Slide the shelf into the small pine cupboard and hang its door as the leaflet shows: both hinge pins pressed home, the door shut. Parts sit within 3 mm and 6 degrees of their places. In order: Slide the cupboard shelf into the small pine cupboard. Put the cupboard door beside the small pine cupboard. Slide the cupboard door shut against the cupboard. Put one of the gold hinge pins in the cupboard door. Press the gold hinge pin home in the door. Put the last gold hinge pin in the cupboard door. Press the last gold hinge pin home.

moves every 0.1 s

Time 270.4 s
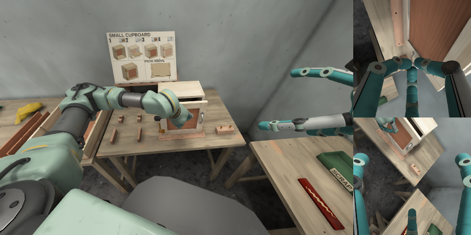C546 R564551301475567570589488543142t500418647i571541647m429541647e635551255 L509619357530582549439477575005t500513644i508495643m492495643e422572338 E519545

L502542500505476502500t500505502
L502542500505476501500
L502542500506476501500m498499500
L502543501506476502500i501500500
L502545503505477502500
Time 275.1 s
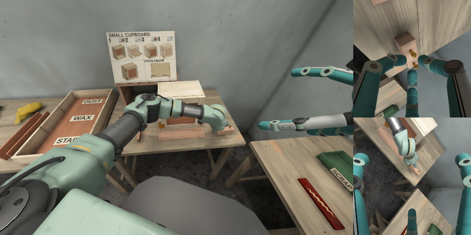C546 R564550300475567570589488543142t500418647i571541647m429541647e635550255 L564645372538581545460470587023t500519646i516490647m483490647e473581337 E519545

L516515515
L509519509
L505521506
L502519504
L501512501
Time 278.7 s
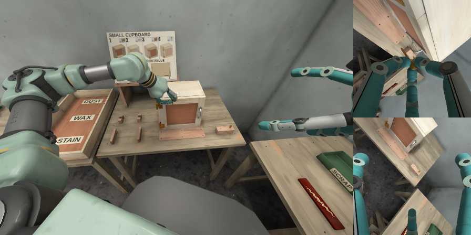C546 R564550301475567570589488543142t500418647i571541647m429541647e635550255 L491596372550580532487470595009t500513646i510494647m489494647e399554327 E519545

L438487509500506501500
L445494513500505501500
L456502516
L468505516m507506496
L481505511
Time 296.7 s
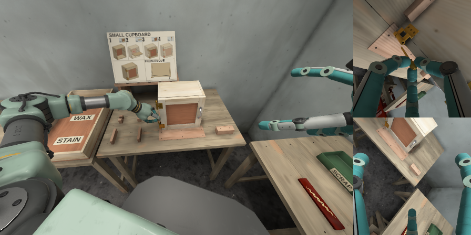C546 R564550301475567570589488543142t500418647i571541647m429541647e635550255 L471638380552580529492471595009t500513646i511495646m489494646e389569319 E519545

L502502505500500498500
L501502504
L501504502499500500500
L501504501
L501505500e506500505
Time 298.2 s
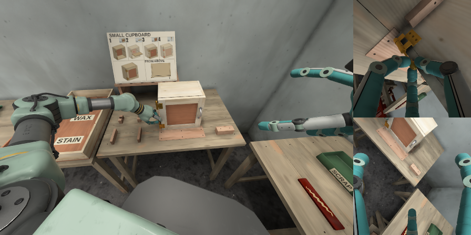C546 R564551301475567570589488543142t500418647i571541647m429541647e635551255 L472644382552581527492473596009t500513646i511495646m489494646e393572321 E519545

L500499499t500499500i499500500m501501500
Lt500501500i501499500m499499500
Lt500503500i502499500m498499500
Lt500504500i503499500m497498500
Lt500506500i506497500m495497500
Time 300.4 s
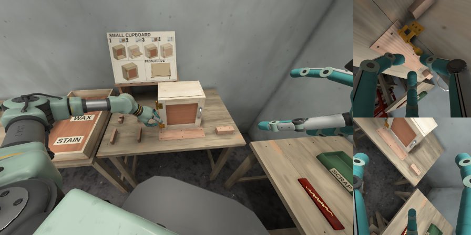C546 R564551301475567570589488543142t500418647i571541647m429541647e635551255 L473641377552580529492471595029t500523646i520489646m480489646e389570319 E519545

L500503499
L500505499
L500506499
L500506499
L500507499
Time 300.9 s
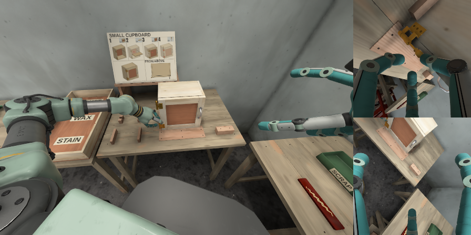C546 R564551301475567570589488543142t500418647i571541647m429541647e635551256 L473643377552580529492470595030t500524647i520489646m480489646e390571319 E519545

L500509498
L499510498t500499500
L499512498499500501500
L499509499
L499511498t500498500
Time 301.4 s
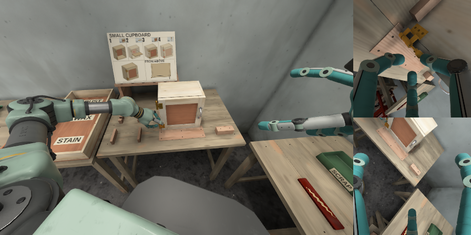C546 R564551301475567570589488543142t500418647i571541647m429541647e635551256 L473645378552580530492469595030t500524646i520489646m480489646e390572320 E519545

L499512497
L499514497
L499516497
L499518497t500498501
L498519497
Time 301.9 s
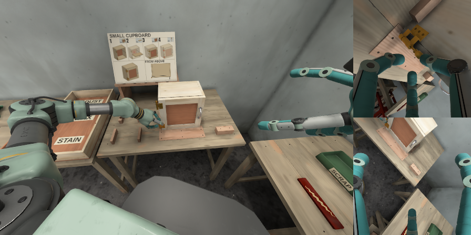C546 R564551301475567570589488543142t500418647i571541647m429541647e635551256 L473647378552580531492468595030t500523646i520489646m480489646e391574320 E519545

L499517498
L499514497
L499513497
L499515496t500500501
L499517497
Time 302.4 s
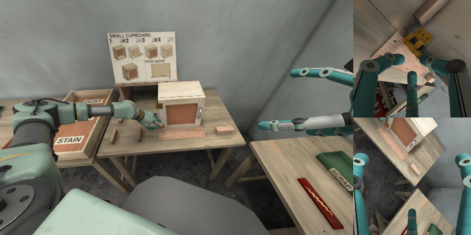C546 R564551301475567570589488543142t500418647i571541647m429541647e635551256 L473650379552579531492468594029t500522647i520489646m480489646e391575321 E519545

L499519496497500502500t500500501
L499520496
Lt500501501
hold
Lt500501502
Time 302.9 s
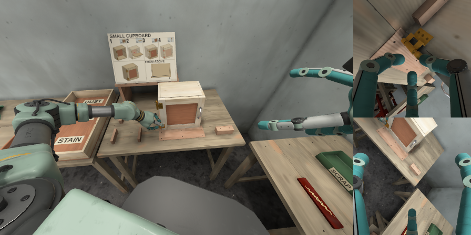C546 R564551302475567570589488543142t500418647i571541647m429541647e635551257 L473650380552579533492467594029t500522645i520489646m480489646e391576321 E519545

L498518496
hold
L498513496t500502503
L498501496497500501500
L495488492499500501500
L487475482500500500500
L477465470
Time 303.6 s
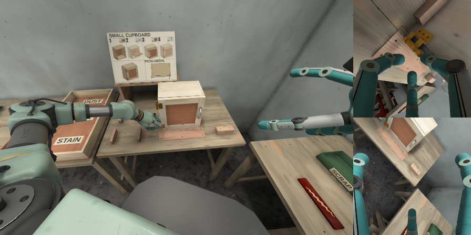C546 R564551301475567570589488543142t500418647i571541647m429541647e635551255 L472648376552579532492467594030t500524648i520489646m480489646e389574318 E519545

L467461456t500499499
L463464449
L463469448
L467474454t500500499
L472479462500500500500
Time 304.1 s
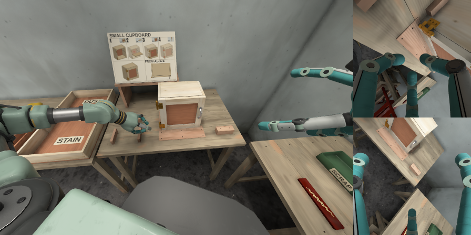C546 R564550301475567570589488543142t500418647i571541647m429541647e636551256 L458634358552579533492467594029t500523647i520489646m480489646e373565300 E519545

L479484471
L488490482
hold
hold
hold
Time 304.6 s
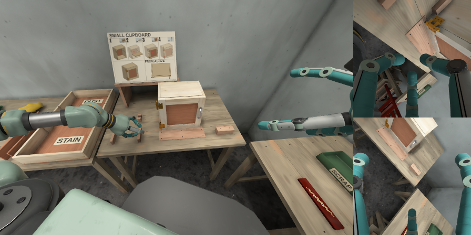C546 R564551301475567570589488543142t500418647i571541647m429541647e636551256 L452630351552579533492466594029t500523647i520489646m480489646e368562291 E519545

hold
hold
L500498499
hold
hold
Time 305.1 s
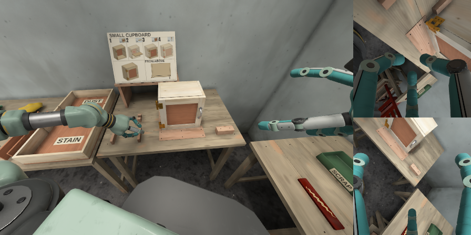C546 R564551301475567570589488543142t500418647i571541647m429541647e636551256 L452630351552579533492467594029t500523647i520489646m480489646e368562291 E519545

hold
hold
hold
hold
hold
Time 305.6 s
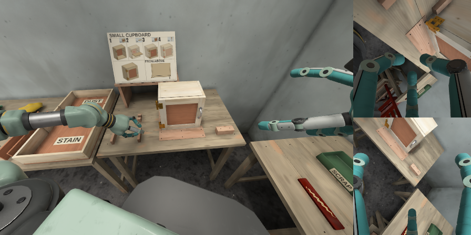C546 R564551301475567570589488543142t500418647i571541647m429541647e636551256 L452630351552579533492467594029t500523647i520489646m480489646e368562291 E519545

done
